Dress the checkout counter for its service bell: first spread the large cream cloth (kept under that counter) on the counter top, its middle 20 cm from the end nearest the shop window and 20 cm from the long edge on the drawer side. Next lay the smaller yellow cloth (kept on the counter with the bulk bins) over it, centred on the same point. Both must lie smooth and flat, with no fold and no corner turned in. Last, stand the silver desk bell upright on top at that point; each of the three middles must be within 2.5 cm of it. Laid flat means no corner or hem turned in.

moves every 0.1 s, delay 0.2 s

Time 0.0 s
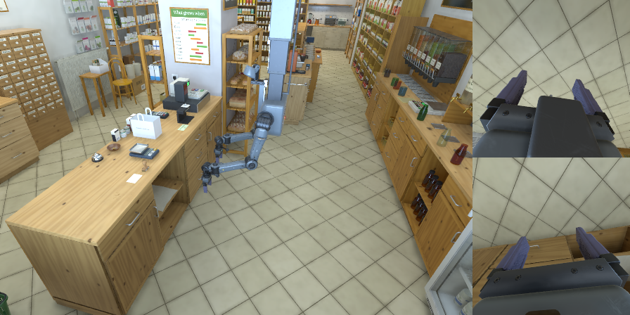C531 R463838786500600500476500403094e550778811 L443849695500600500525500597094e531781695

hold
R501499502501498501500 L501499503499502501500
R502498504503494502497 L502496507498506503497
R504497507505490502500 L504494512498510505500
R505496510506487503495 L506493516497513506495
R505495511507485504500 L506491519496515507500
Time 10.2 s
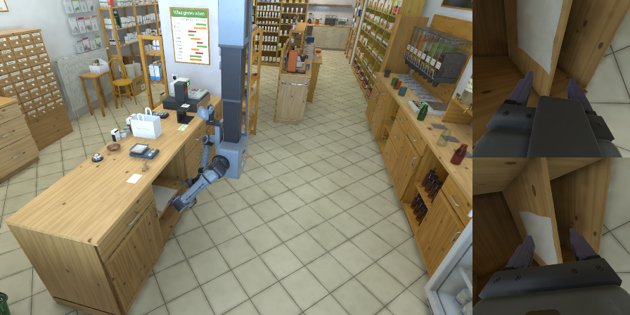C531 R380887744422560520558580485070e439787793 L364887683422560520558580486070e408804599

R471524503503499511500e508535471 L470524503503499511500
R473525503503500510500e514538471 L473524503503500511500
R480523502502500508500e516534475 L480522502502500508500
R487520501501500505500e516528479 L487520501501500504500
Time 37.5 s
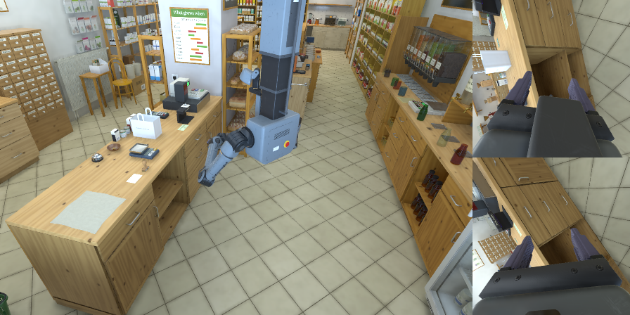C531 R500757751454567558542574447076e612749722 L451757712454567558542574448076e453751602

B514474484
B516469481
B519464478
B521459475
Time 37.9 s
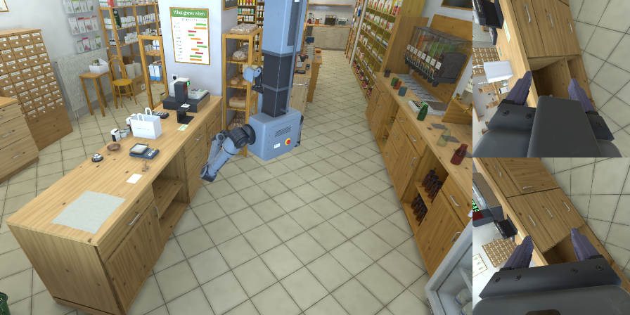C531 R510757764456567560539574446076e619748730 L459757726456567560540574446076e456751614

B524455472
B526451470
B527447468
B528444466
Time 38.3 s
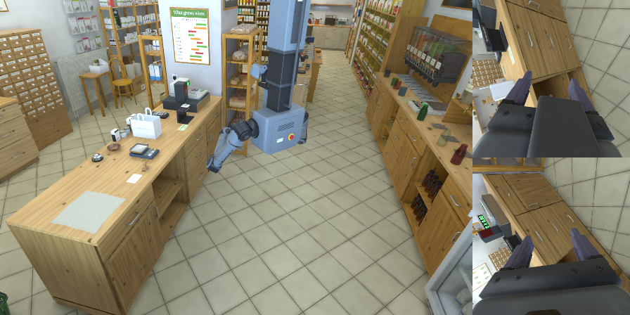C531 R530757786461567563535574443076e634748743 L476757753461567563535574443076e463751640

B530442465
B531440463
B531439462
B531438462
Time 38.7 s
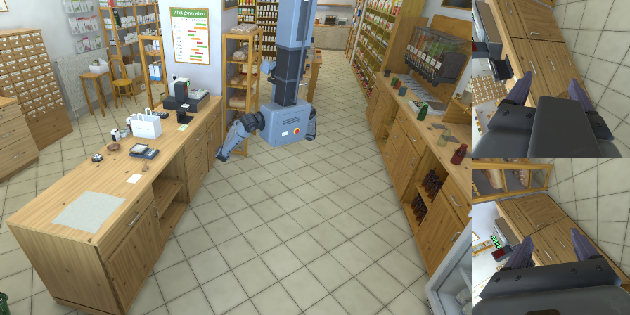C531 R559757814468567567529574440076e658748759 L502757787468567567529574439076e477751675

B532437462
B532437462
B531439463
B530441464
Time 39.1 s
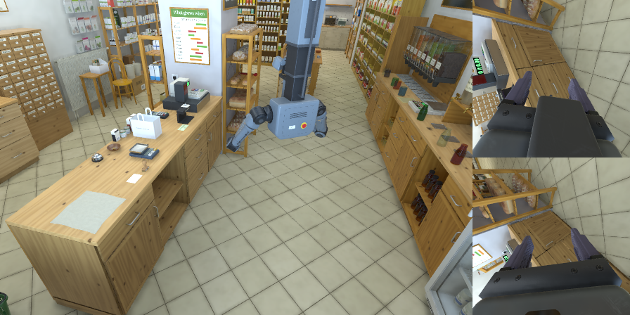C531 R595757841476567571521574437076e686748774 L535757821477567570521574436076e496751713

B530442465
B529445466
B527448468
B525452470
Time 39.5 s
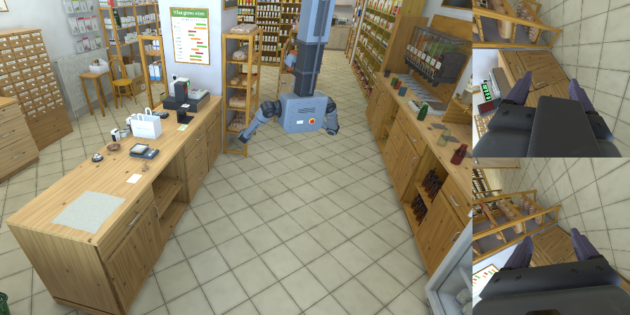C531 R631757862484567573514574435076e714748786 L569757849485567573514574434076e519751746

B523456473
B520460476
B518465479
B516471482
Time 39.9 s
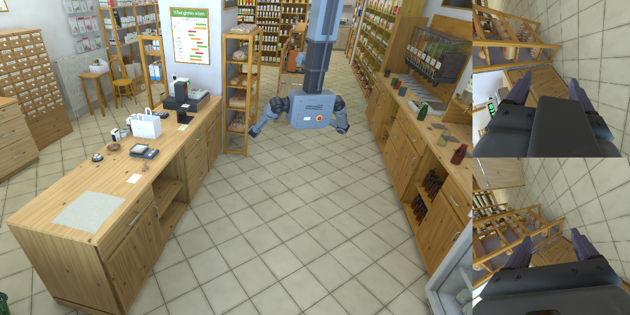C531 R661757876491567574508574434076e739748792 L599757868491567574508574433076e540751772

B513476485
B510481488
B507487492
B504493496
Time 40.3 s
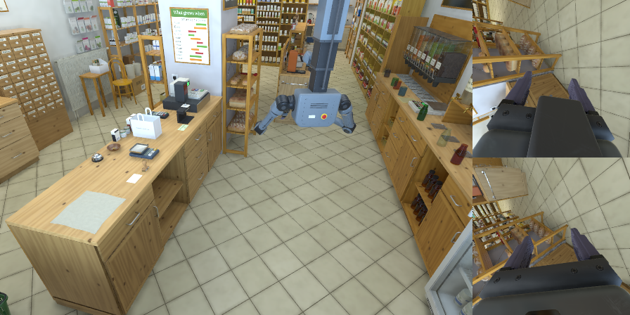C531 R680757883495567574504574433076e754748795 L617757879495567574505574433076e555751786

B502498498
B505498497
B511495493
B517492489
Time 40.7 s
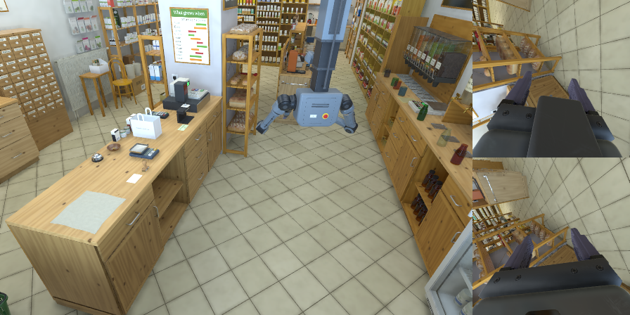C531 R684757884496567574503574433076e758748796 L621757881496567574504574433076e559751790

B523488485
B529485482
B535483479
B539481475
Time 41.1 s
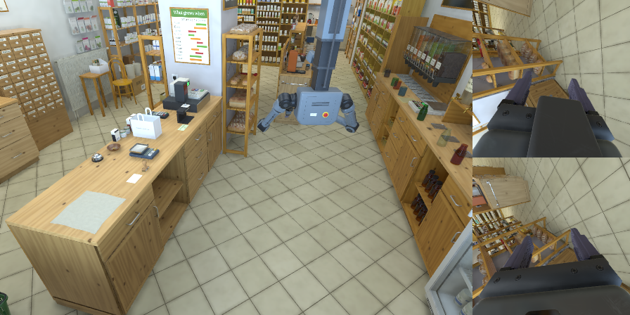C531 R693757891499567574501574433076e763748800 L630757890499567574501574433076e563751801

B543478472
B548475470
B551473468
B554472466
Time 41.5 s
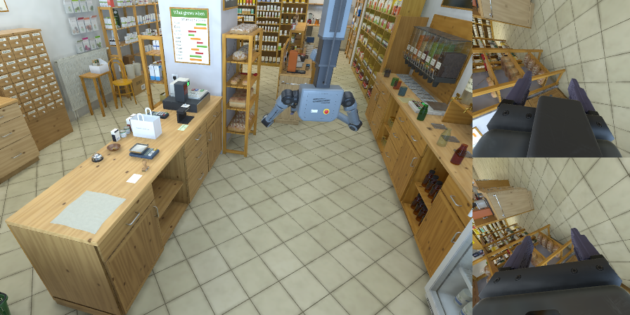C531 R712757907505567574496574433076e774748810 L649757911505567574496574433076e575751825

B557471464
B559470462
B560468461
B561467461
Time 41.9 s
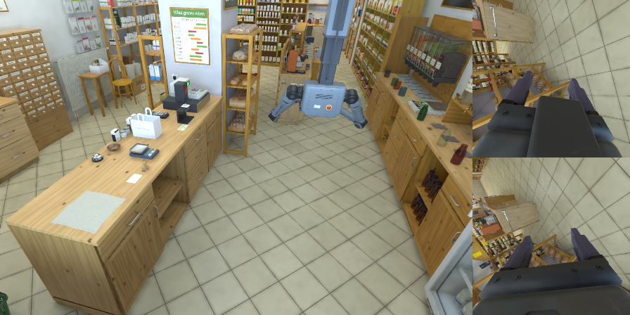C531 R740757925513567573488574434076e791748822 L678757936513567573488574434076e594751858

B562468460
B562468460
B562468461
B561468462
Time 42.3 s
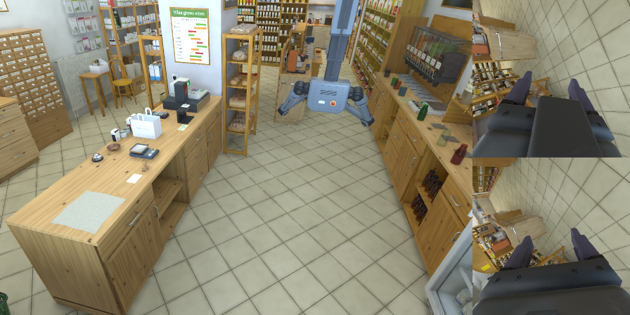C531 R775757942522567571480574436076e811748833 L715757960522567571480574436076e621751893

B558470463
B555471464
B553472466
B550475468
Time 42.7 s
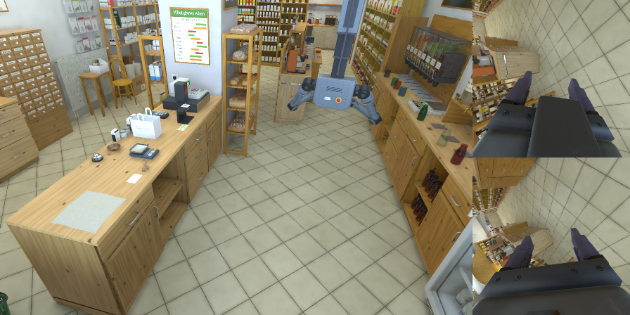C531 R809756954530567568473575439076e833748841 L752757980530567568473574439076e651751924

B546477471
B541479474
B536481477
B532484480
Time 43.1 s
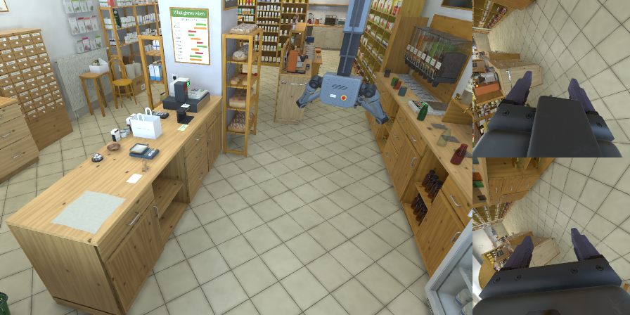C531 R838756961537567565467575442076e851748846 L783757992537567564467574442076e679751947

B527487483
B521490487
B515493491
B508496494
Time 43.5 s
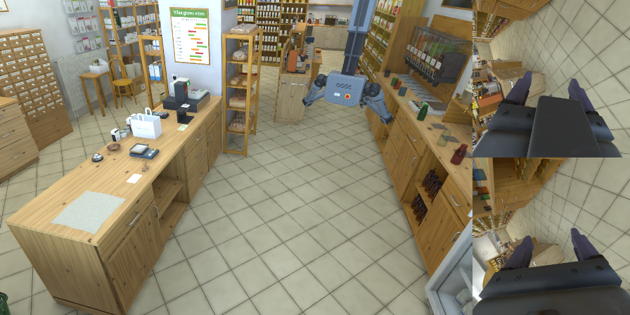C531 R856756963541567563464575444076e863748848 L804757997541567562464574444076e698751960

B503498497
B504500498
B510502495
B517504491
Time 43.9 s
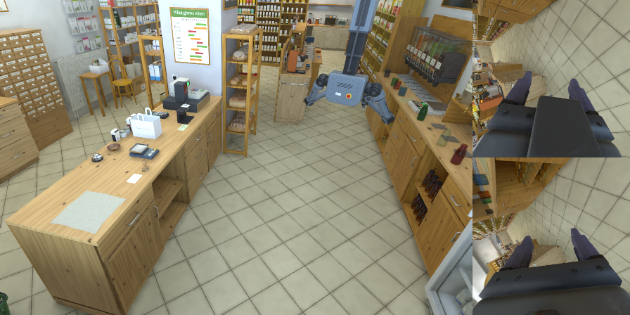C531 R861757963541567562463574444076e867748849 L808757998542567561463574444076e704751963

B524505487
B530505483
B536506480
B542507477
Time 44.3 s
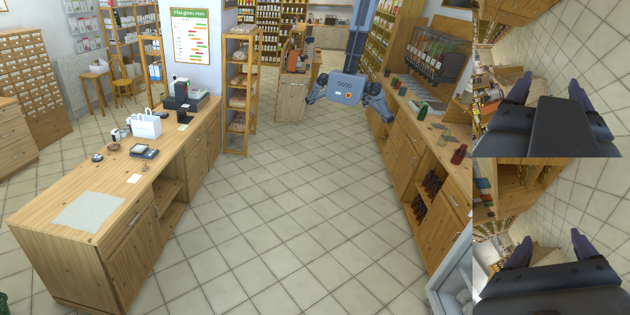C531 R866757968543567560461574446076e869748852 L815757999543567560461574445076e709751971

B547507474
B551508471
B556509469
B560509467
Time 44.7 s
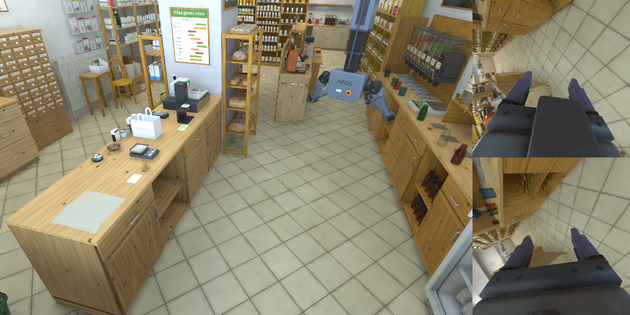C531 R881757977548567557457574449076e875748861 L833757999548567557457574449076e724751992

B563509465
B565510463
B567510462
B568510461
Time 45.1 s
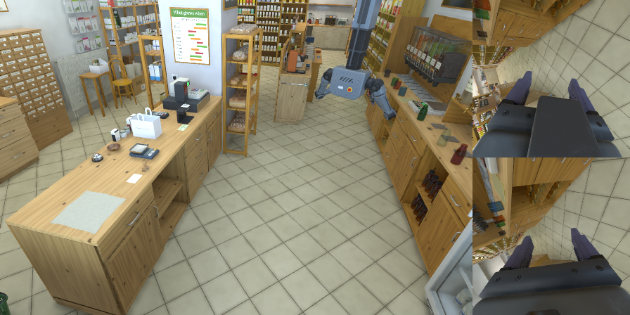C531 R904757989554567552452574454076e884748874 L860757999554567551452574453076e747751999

B569511461
B569511462
B569510462
B568510462
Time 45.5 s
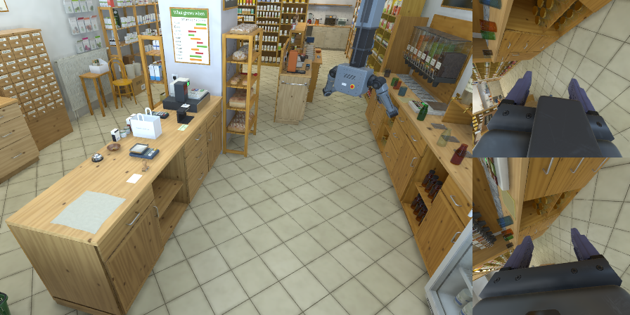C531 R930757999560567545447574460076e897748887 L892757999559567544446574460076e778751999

B566510463
B563510465
B559509467
B556509468
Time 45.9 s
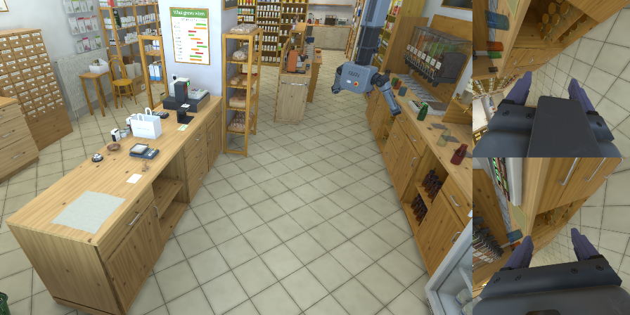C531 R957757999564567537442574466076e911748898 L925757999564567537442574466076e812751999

B552508470
B548508473
B543507477
B535507480
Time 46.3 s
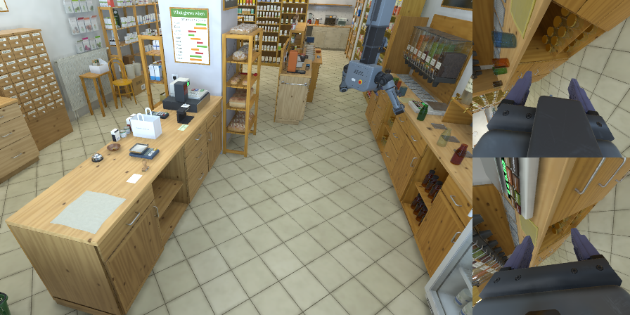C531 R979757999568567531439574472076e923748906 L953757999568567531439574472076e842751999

B522512483
B509511486
B501505489
B499500493
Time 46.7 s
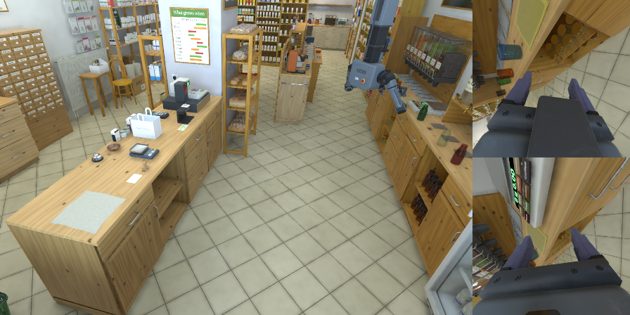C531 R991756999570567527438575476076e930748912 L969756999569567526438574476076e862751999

hold
hold
hold
hold
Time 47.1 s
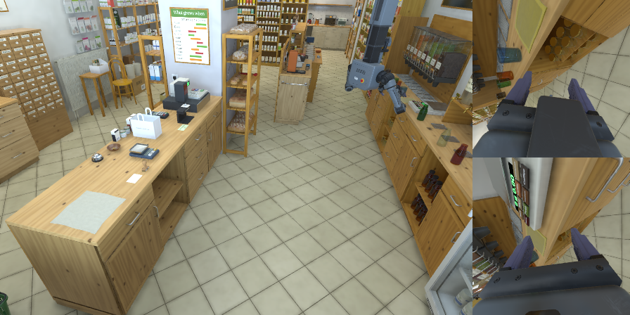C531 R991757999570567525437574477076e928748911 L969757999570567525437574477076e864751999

hold
hold
hold
hold
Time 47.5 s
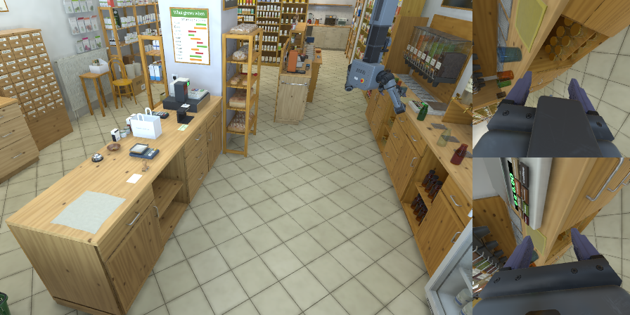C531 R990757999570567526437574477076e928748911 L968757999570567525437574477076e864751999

hold
hold
R503501510500503501500 L509501506500503501500
R506503521500506502503 L518502513500506501503
R511503532500508502500 L527503519500508502500
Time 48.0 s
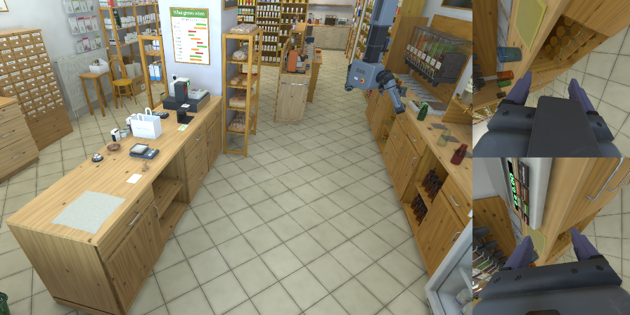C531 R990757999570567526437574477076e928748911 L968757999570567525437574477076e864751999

R512504539500510502500 L532503524500510503500
R512504541499512503500 L534505524500512503500
R512504541499512504500 L534505524500512502500
R511504543500511503500 L534504526500511502500
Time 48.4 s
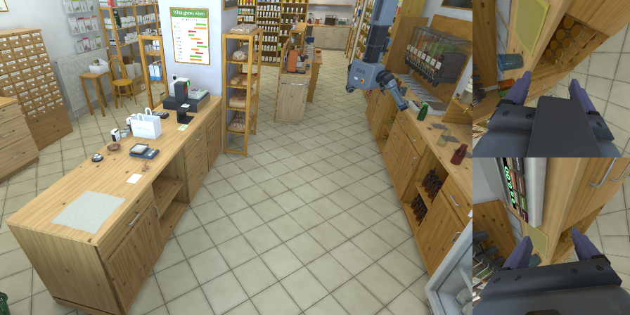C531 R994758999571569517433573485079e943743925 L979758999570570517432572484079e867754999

R510505543500511503504 L534504525500511503504
R511505541500511503500 L534504524500512503500
R512504541500511503500 L534504524500512503500
R511504541500511503500 L533504525500511503500
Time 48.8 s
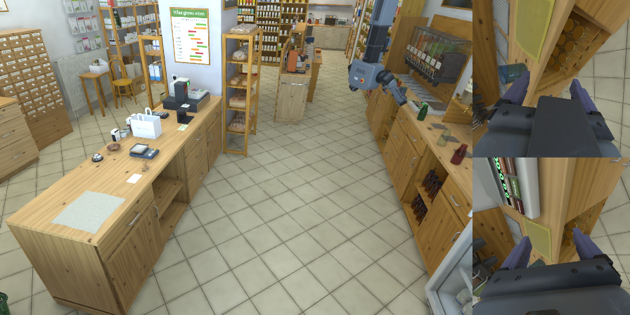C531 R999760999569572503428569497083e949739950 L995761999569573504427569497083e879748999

R511504540501511503500 L532503524500510502500
R508504531500508502500 L525503519500508502500
R505503521500505502503 L517503513500506502503
R503503511500503501500 L510502506500503501500
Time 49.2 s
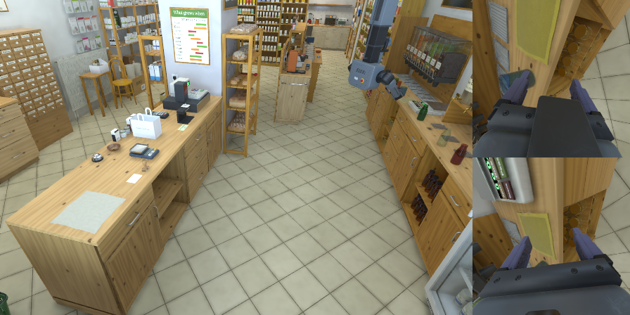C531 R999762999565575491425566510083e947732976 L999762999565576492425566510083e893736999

R502501504 L505501503500501500500
R501500501
hold
hold
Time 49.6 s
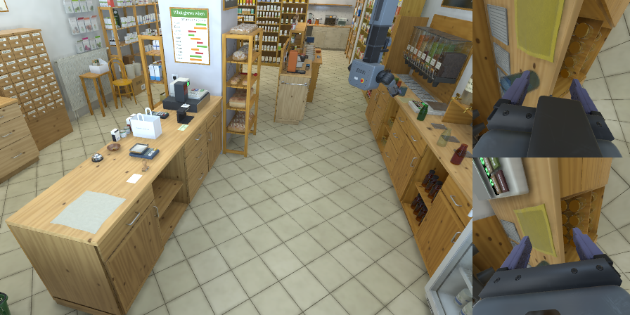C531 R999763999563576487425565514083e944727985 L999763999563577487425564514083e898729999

hold
hold
R500501500500501500500
hold
hold
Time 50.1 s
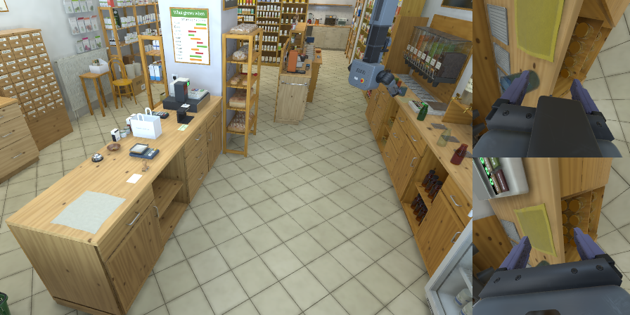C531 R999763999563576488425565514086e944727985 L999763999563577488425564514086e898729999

hold
R504507496500498499500 L503507496500499499500
R510515492500497499504 L507515492500498498504
R515523487500496498500 L510524487500497498500
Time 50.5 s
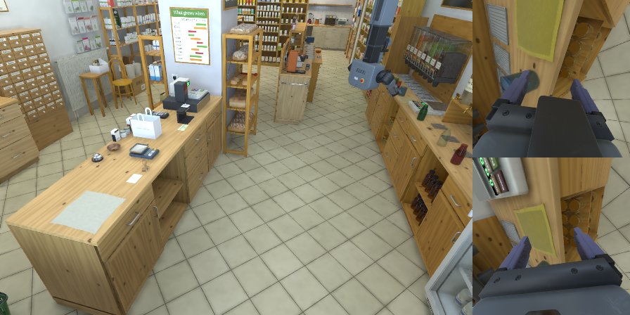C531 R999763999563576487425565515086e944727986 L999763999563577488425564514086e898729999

R518527485500495497506 L513528485500495497506
R519530484500495497500 L514529485499495497500
R518529486500495497500 L512530485499495497500
R514525490500496498500 L510525489
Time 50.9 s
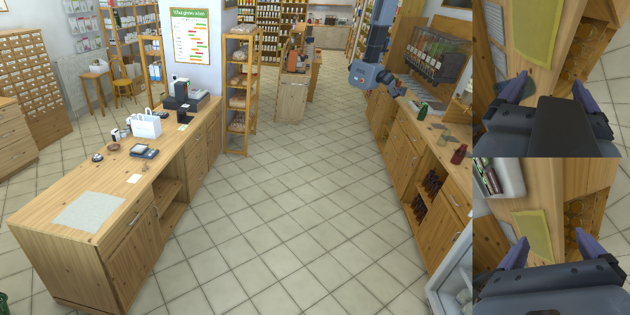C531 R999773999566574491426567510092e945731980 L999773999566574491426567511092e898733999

R510521493500498499500 L508521493501498498500
R507516497 L506516497
R504512499 L503513499
R502511499 L503511499
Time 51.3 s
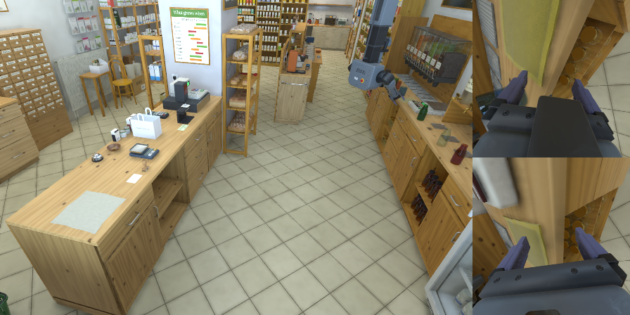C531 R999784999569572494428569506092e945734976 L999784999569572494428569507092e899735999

R501511500 L502510499
R497507501500501497500 L499507501499501498500
R492504503499502495500 L494504503499502495500
R488504504499503495500 L490504504499503494500
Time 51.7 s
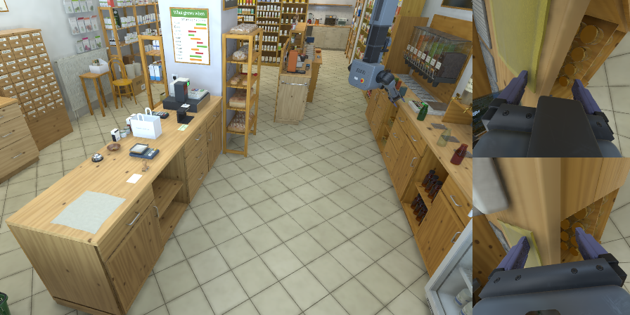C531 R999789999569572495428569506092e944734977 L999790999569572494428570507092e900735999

R486504504499503495500 L489504504499504495500
R487504503499503495500 L490504504499503495500
R487504503499504495500 L491504503499503495500
R486504503499504495500 L490504503499503495500
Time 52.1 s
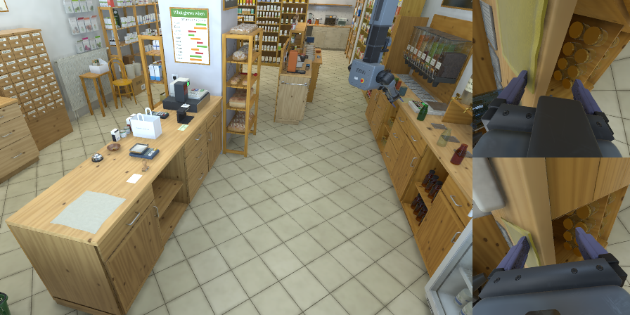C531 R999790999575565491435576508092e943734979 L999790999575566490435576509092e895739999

R486504503499503495500 L489504504499503495500
R489503502499502496500 L491503503499503496500
R492503501499502498500 L493503502500502497500
R495502501 L496503501500501499500
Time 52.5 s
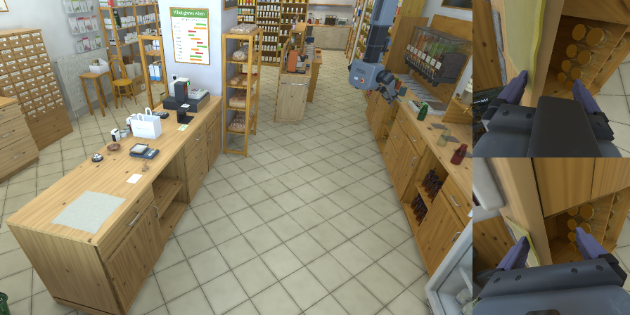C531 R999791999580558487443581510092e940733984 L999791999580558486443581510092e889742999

R496502500
hold
hold
hold
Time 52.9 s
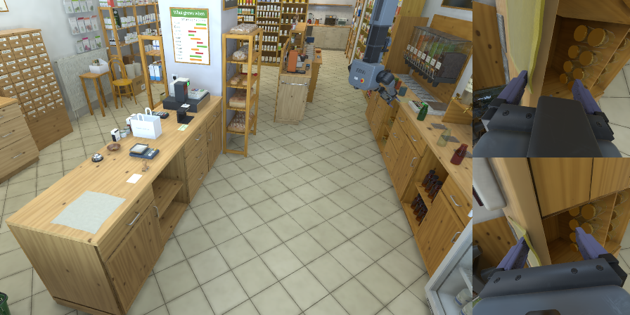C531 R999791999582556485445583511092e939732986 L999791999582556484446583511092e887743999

hold
R502497498500500499475 L501496499500500499475
R506491498499500497460 L505491499499500498460
R510487497499501497460 L509487498499500497460
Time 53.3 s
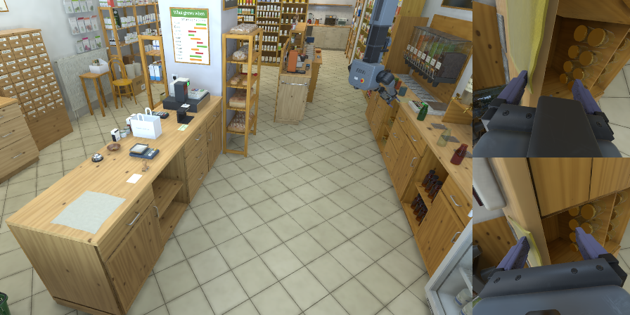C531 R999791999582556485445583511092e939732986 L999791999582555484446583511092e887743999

R511485498499501497460 L511485498499500496460
R510486498499500496460 L510486498499500496500
R507487498500500496460 L507487498499500497460
R504490499500500498460 L504490499500500498460e501501497
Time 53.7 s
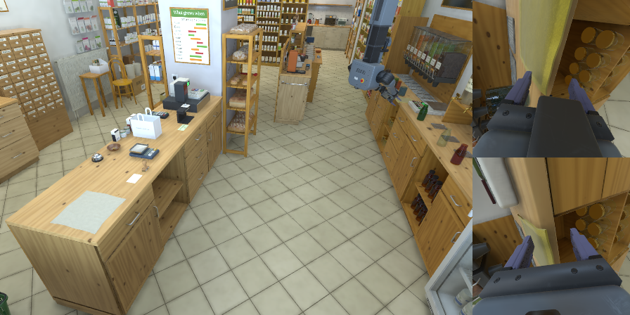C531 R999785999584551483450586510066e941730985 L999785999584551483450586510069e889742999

R501493500500500500472 L501492500500500499469
R499494500500500500500 L499494500
R499495500 L499495501
R500497500
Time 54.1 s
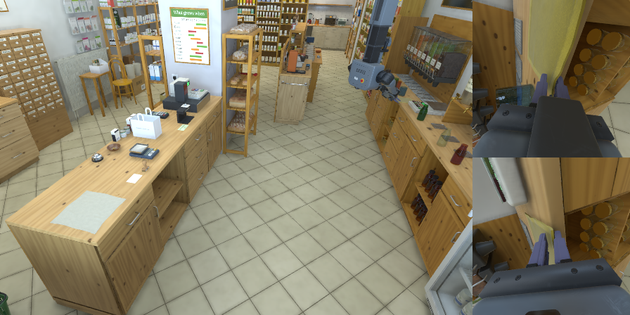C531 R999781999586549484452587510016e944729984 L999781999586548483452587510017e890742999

L500499500
hold
R499500501500500500484 L500500500500500500484
hold
R500500500
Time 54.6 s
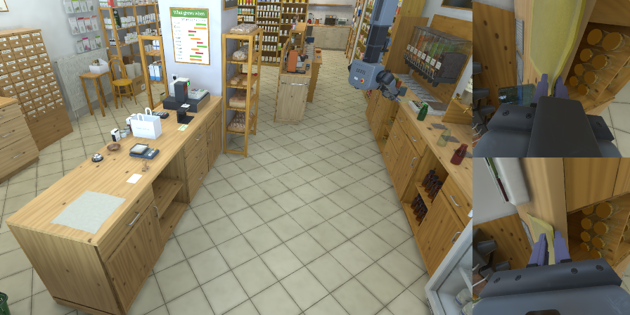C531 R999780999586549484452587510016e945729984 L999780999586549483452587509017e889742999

hold
hold
hold
R499493501500500501500 L498493500
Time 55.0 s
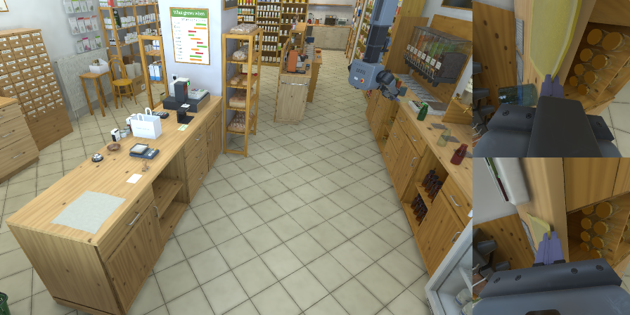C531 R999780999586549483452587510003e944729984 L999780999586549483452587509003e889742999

R496480501500500502500 L496480501501500502500
R495469501500499502500 L494470502501499503500
R496465499500498502500 L493465500500499503500
R498463495501496502500 L491463496500496502500
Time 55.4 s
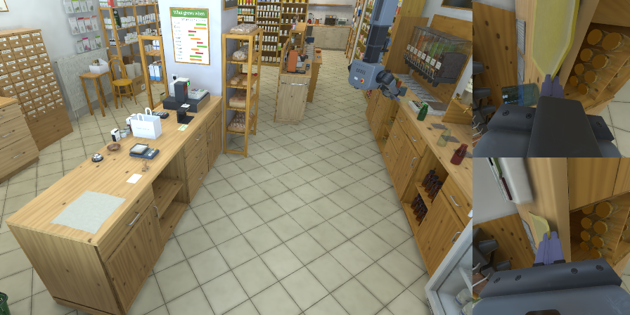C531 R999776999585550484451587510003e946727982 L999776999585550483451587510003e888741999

R500461491500493502500 L490460490501493501500
R503458486500491501500 L489459484500490501500
R506456482500488499500 L488456482500487500500e497507491
R507455481500486499500 L487455481500486499500e500507488
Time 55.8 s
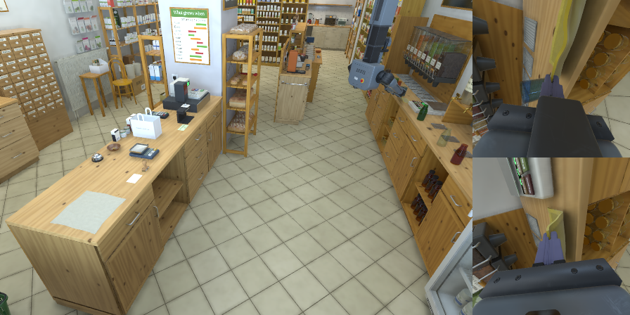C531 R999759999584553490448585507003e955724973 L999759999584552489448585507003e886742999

R506456480500485499500 L486456479500485499500
R506457481500485499500 L486456479500485499500
R506456482500485499500 L487455479500485499500
R506455482500485499500 L487455479500485499500
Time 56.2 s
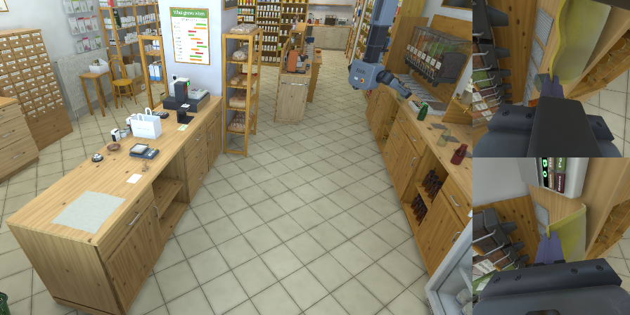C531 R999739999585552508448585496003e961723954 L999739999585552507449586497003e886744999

R506455481500486498500 L486455480500485499500
R505466485500489498500 L489466485500489500500
R503485492 L495484493500495500500
hold
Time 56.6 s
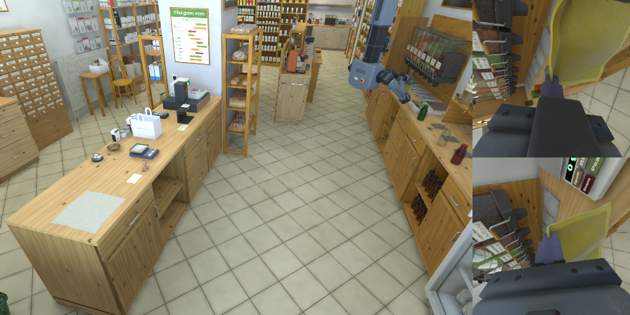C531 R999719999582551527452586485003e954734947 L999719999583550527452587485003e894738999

hold
hold
hold
hold
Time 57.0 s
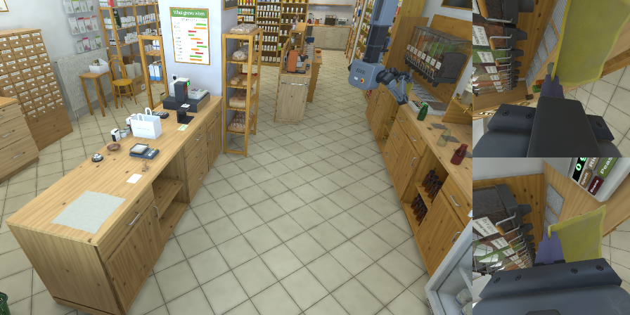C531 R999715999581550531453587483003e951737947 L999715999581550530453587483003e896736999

hold
hold
B497499501
B490497505
